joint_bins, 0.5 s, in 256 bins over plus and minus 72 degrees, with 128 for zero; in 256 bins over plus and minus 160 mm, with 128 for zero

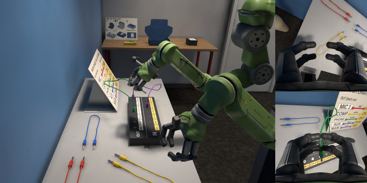R joints -3 -25 75 79 14 -114 128, 561 -275 244, 55 -38 -74, -22 -93 31, 0, tips 18 -7 131, 18 7 131, -18 8 130, -18 -9 131. L joints -4 -47 80 97 45 -125 162, 459 167 209, 49 -5 -87, 34 -91 25, 23, tips 18 20 130, 18 -20 130, -18 -20 131, -18 20 131. Torso joints 713. Base. Camera 605 718 678, -7 -90 -43, -100 6 3

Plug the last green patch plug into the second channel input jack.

116 94 87 171 68 211 151 0 128 131 126 128 124 125 128 124 125 128 133 125 128 128 128 127 128 128 128 48 128 128 128 128 128 128 128 128 128 128 128 128 128 128 128 128
